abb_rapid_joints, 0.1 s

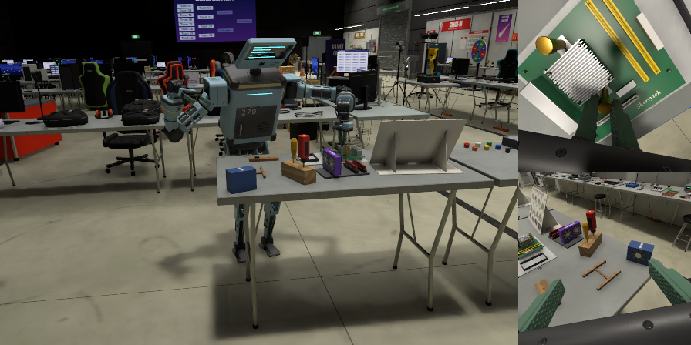R joints 16 46 70 141 -74 88 -15, 319 -388 356, 78 50 -36, 59 -79 18, 110. L joints 102 67 -85 103 -96 85 -31, 479 388 87, 0 0 -100, -92 -39 0, 16. Torso joints 425. Base. Camera 2365 -804 611, -90 32 -30, 35 94 -2
T_ROB_R: MoveAbsJ [15.6,45.7,69.7,141.3,-73.7,88.3,-15.0], vmax, fine, tool0;
T_ROB_R: g_MoveTo 110.0;
T_ROB_L: MoveAbsJ [101.8,66.6,-84.6,102.8,-96.3,84.8,-30.6], vmax, fine, tool0;
T_ROB_L: g_MoveTo 16.4;
Set_torso [424.9];
Set_base [0.0,0.0,0.0];

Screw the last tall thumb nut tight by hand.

T_ROB_R: MoveAbsJ [15.7,45.9,69.9,141.2,-73.6,88.3,-15.0], vmax, fine, tool0;
T_ROB_L: MoveAbsJ [102.5,66.8,-85.2,103.3,-96.4,84.3,-57.7], vmax, fine, tool0;
T_ROB_L: g_MoveTo 0.5;
Set_base [0.0,-0.2,0.0];
